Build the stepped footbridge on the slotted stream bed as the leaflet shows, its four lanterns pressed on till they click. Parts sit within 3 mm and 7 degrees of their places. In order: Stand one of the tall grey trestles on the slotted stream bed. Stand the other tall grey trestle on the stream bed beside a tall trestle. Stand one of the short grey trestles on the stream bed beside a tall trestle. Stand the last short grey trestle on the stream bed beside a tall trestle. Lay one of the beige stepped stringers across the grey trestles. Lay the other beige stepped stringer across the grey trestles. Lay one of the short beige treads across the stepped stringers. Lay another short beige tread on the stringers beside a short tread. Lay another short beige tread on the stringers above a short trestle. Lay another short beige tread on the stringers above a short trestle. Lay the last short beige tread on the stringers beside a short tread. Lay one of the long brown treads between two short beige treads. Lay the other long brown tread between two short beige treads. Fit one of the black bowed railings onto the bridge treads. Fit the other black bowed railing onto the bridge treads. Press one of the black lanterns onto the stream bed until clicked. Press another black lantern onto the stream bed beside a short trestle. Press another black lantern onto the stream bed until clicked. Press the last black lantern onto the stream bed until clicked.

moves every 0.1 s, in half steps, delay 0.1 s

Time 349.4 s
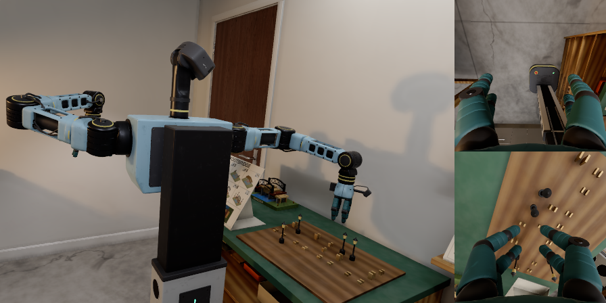C511 R624609523499600500451500413029t519477631i519523631m481523631r481477631e572542577 L372573562500600500586500552112t519566631i519434631m481434631r481566631e348529490

R501524491
R500514497
hold
hold
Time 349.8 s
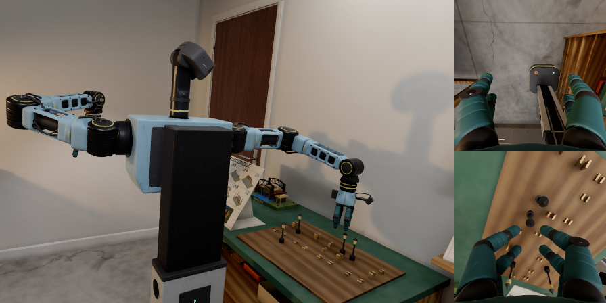C511 R625612522500600500451500413029t519477631i519523631m481523631r481477631e573542576 L372573562500600500586500552112t519566631i519434631m481434631r481566631e348529490

hold
R500522500
R500548500
R500576497
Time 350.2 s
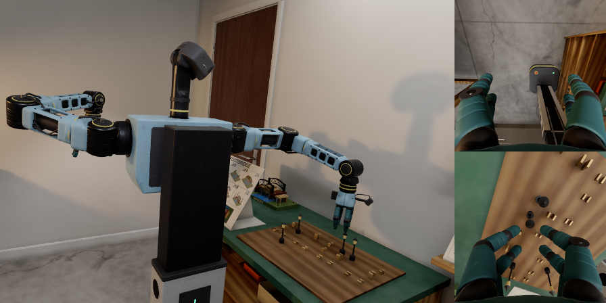C511 R625615522500600500451500413029t519477631i519523631m481523631r481477631e573543575 L371573562500600500586500552112t519566631i519434631m481434631r481566631e348529490

R500590497
R500588497
R500576497
R498554499
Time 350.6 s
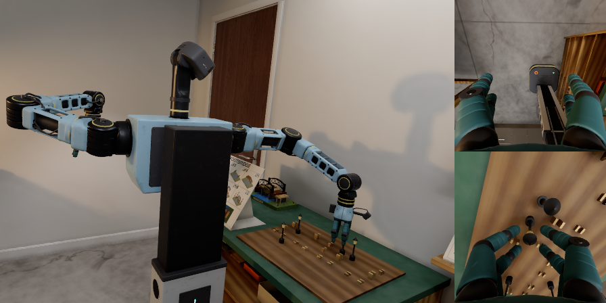C511 R625629522500600500451500413029t519477631i519523631m481523631r481477631e575544571 L372573562500600500586500552112t519566631i519434631m481434631r481566631e348529490

R498534499
R498518499
hold
hold
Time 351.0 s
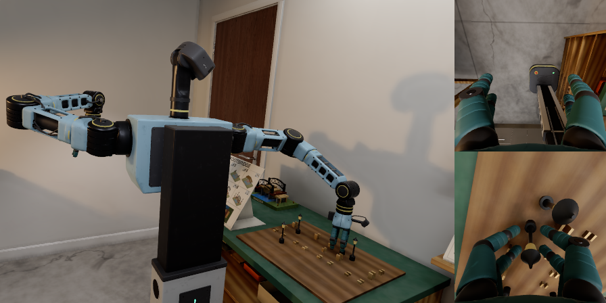C511 R625634522500600500451500413029t519477631i519523631m481523631r481477631e576545570 L372573562500600500586500552112t519566631i519434631m481434631r481566631e348529490

R500500497
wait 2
Rt500505500i500495500m500495500r500505500
hold
Rt500505500m500495500r500505500
Rt500505500i500495500m500495500r500505500
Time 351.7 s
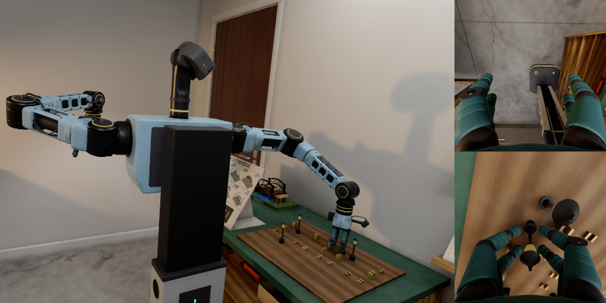C511 R625634522500600500451500413021t519481631i519519631m481519631r481481631e576545570 L372573562500600500586500552112t519566631i519434631m481434631r481566631e348529490

Rt500505500i500495500m500495500r500505500
Rt500505500m500495500r500505500
Rt500505500i500495500m500495500r500505500
Rt500505500i500495500m500495500r500505500
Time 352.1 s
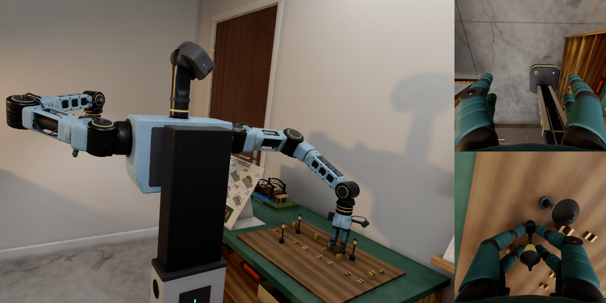C511 R625634522500600500451500413011t519487631i519514631m481514631r481487631e576545570 L372573562500600500586500552112t519566631i519434631m481434631r481566631e348529490

Rt500505500i500495500m500495500r500505500
Rt500505500i500495500m500495500r500505500
Rt499500500i500499500m500495500r500505500
Rt500501499i500498499m500499499r500502499
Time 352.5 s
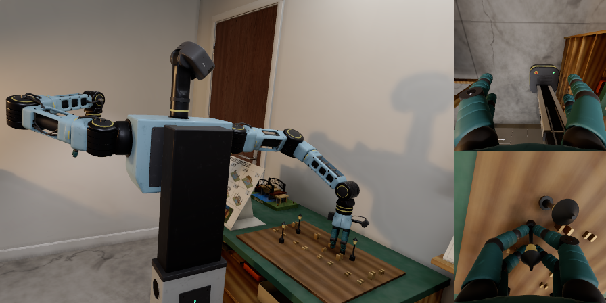C511 R625634522500600500451500413003t519492632i519511632m481508631r481493631e576545570 L371573562500600500586500552112t519566631i519434631m481434631r481566631e348529490

Rt500505498i500492497m500494497r500506497
Rt500510496i500486494m500488494r500512494
Rt500511495i500483492m500485492r500515492
Rm500486493
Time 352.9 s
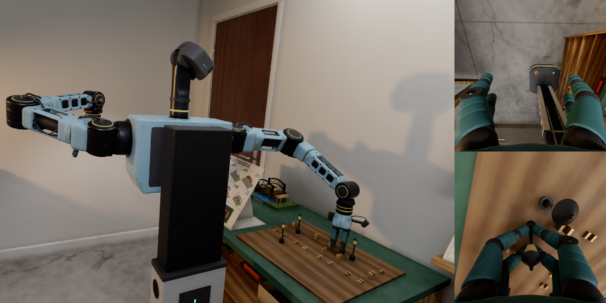C511 R625634522500600500451500413002t519492631i519510631m481506630r481494630e576545570 L372573562500600500586500552112t519566631i519434631m481434631r481566631e348529490

R498490499
R498470499t500511495r500513493
R492450514500494500500
R481432540500484500500
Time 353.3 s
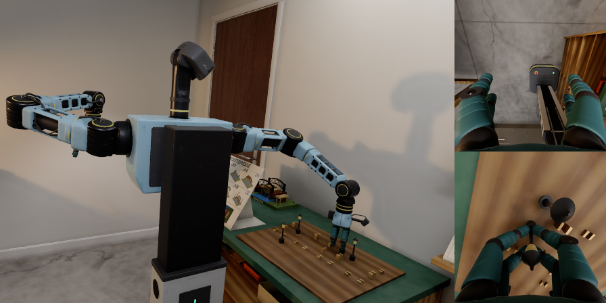C511 R624629523500600500452500412002t519492631i519510631m481506630r481495630e575544572 L372573562500600500586500552112t519566631i519434631m481434631r481566631e348529490

R467434573500474500500
R456448602502464501500
R449466619502458501500e421484589
R445480628500454503500e411486586
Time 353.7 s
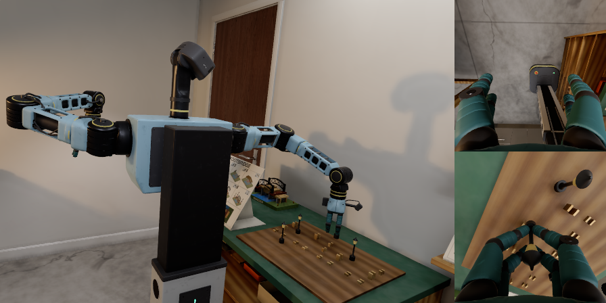C511 R619621537501600500467500406002t519492631i519510631m481506630r481495630e565540585 L372573562500600500586500552112t519566631i519434631m481434631r481566631e348529490

R444488630499452502500
R443492631499452502500
R443492631502452501500
R443492631502452501500
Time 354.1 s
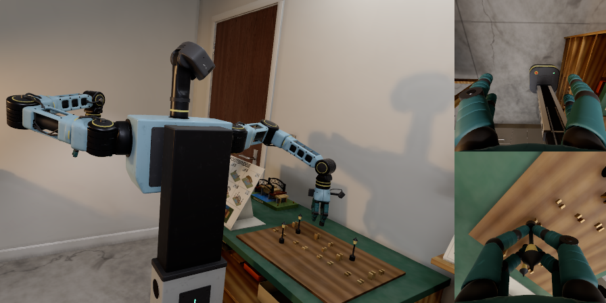C511 R610620558501600499493499400002t519492631i519510631m481506630r481495630e550538597 L372573562500600500586500552112t519566631i519434631m481434631r481566631e348529490

R444492630502452501500
R444492630502452501500
R444492630502452501500
R444492630502452501500
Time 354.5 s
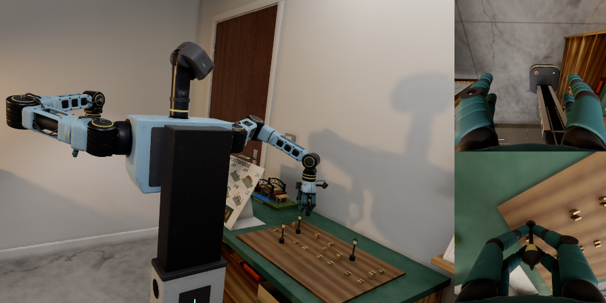C511 R601618580501600500520500402002t519492631i519510631m481506630r481495630e534535603 L371573562500600500586500552112t519566631i519434631m481434631r481566631e348529490

R444492630502452501500
R444492630500452500500e420498512
R444492630500454500500e425500508
R444492630500454500500e435504505
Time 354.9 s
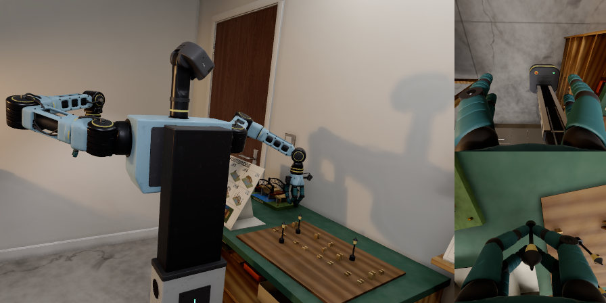C511 R591617604501600499548499412002t519492631i519510631m481506630r481495630e521534606 L371573562500600500586500552112t519566631i519434631m481434631r481566631e348529490

R445496625502454501500e449506503
R448502620502456501500
R455514601502464501500
R466528574502472501500
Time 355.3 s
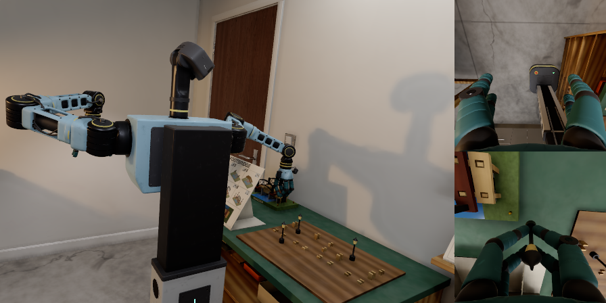C511 R583618621501600499566499425002t519492631i519510631m481506630r481495630e514535606 L371573562500600500586500552112t519566631i519434631m481434631r481566631e348529490

R479536546
R489538522503490500500
R497530508
R498524499
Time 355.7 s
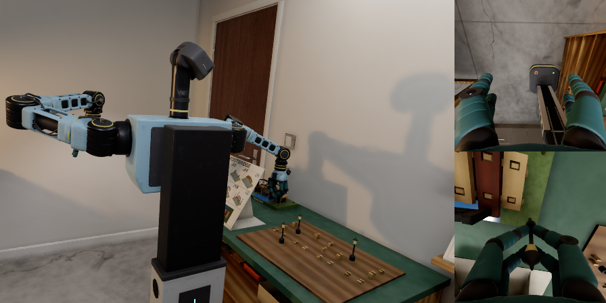C511 R581624628501600500572499430002t519492631i519510631m481506630r481495630e513538606 L372573562500600500586500552112t519566631i519434631m481434631r481566631e348529489

R500514497
R501508496
hold
hold
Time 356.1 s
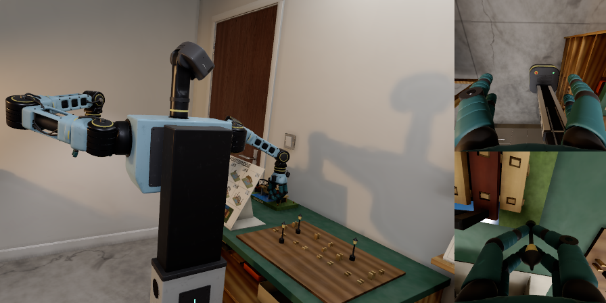C511 R581626627501600500572500430002t519492631i519510631m481506630r481495630e514539606 L371573562500600500586500552112t519566631i519434631m481434631r481566631e348529489

R500500497
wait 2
R500500497
R500504497
R500510497501502498500
R500512497
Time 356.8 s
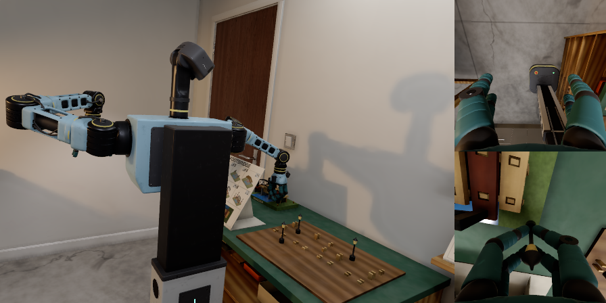C511 R581626627501600500572500430002t519492631i519510631m481506630r481495630e514540606 L371573562500600500586500552112t519566631i519434631m481434631r481566631e348529490

R500514497
R500514497
R501514498
R501514498
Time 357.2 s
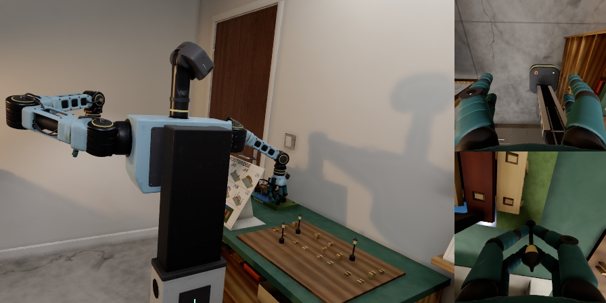C511 R581629627501600501571499430002t519492631i519510631m481506630r481495630e514541606 L371573562500600500586500552112t519566631i519434631m481434631r481566631e348529489

R500514497
R500514497
R500516497
R500520497
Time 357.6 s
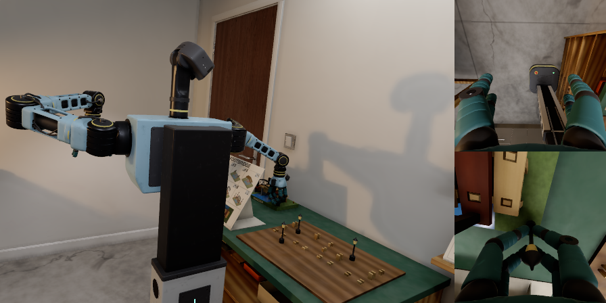C511 R581630627502600501571499430002t519492631i519510631m481506630r481495630e515542606 L371573561500600500586500552112t519566631i519434631m481434631r481566631e348529489

R500524497
R500526497
R500524497
R503502500499500502500
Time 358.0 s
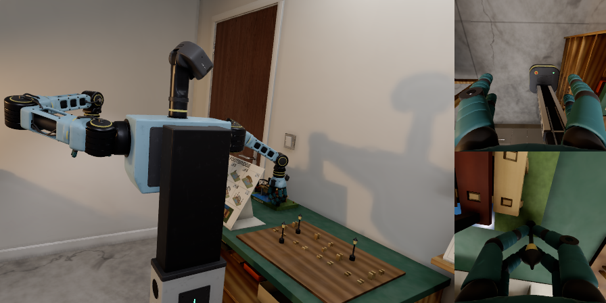C511 R581631627503600502571499430002t519492631i519510631m481506630r481495630e514542606 L371574561500600500586500552112t519566631i519434631m481434631r481566631e348529490

hold
hold
hold
hold
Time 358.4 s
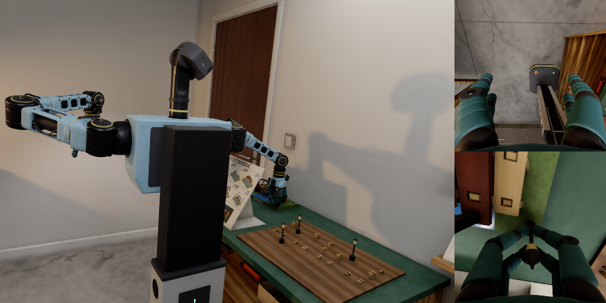C511 R581631628503600502571499430002t519492631i519511631m481506630r481495630e514542606 L371573562500600500586500552112t519566631i519434631m481434631r481566631e348529490

R501502498499500502500
R500502497498500503500
R501498496
R501494496498500503500
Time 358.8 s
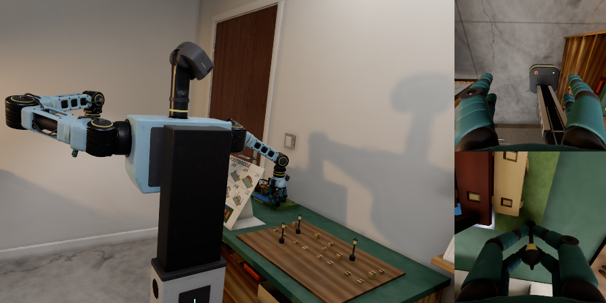C511 R581631628502600501571500430002t519492631i519510631m481506630r481495630e515542606 L371573562500600500586500552112t519566631i519434631m481434631r481566631e348529490

R501494496498500503500
hold
hold
hold
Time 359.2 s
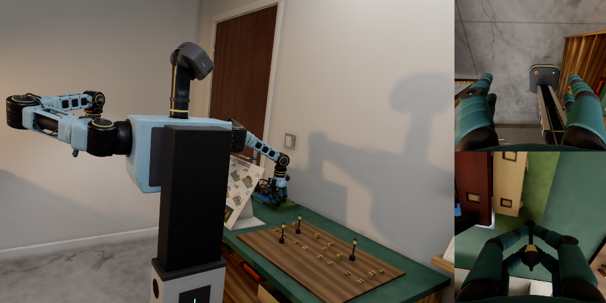C511 R581630627500600500571500430002t519491631i519510631m481506630r481495630e515542606 L372573562500600500586500552112t519566631i519434631m481434631r481566631e348529489

R500496497t500510495i500485493m500488494r500512494
Rt500502497i500494496m500497497r500502497
Rt500492499i500506499m500510500r500489500
Rt500487500i500512500m500516501r500484501
Rt500486501i500514501m500515502r500485502
Rt500492501i500509501
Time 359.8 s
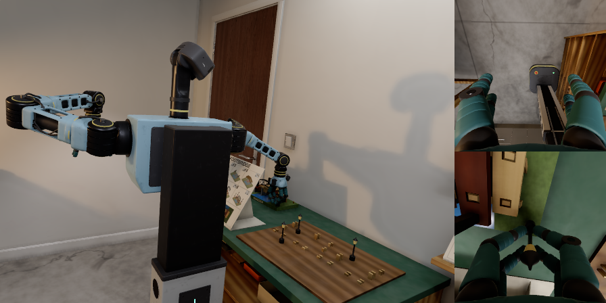C511 R581630627500600500571500430022t519480631i519519631m481518631r481482631e515542606 L371573562500600500586500552112t519566631i519434631m481434631r481566631e348529489

hold
Rr500498500
R500490497
R500466497
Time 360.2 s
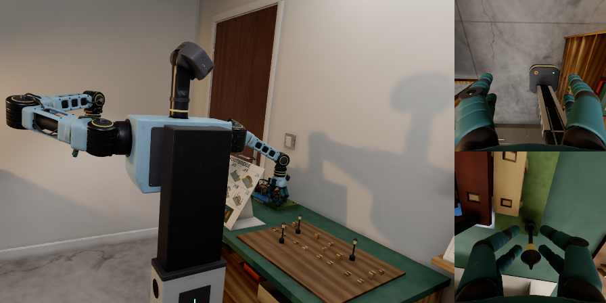C511 R581630627500600500571500430029t519477631i519522631m481522631r481478631e515542606 L372573562500600500586500552112t519566631i519434631m481434631r481566631e348529490

R502436497
R505402494500502500500
R508378489500504500500
R512364479499510502500
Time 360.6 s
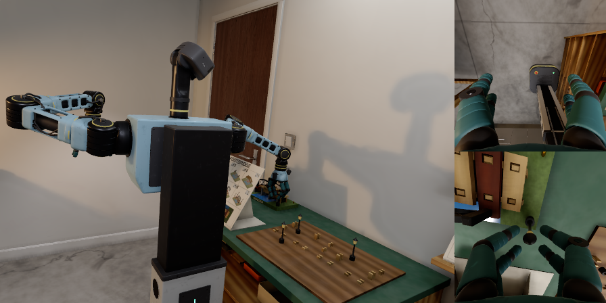C511 R582614627500600500570500429029t519477631i519523631m481522631r481477631e513535606 L371573562500600500586500552112t519566631i519434631m481434631r481566631e348529490

R522364466498516503500
R535374448495524504500
R547398431495534504500
R558432416494542505500
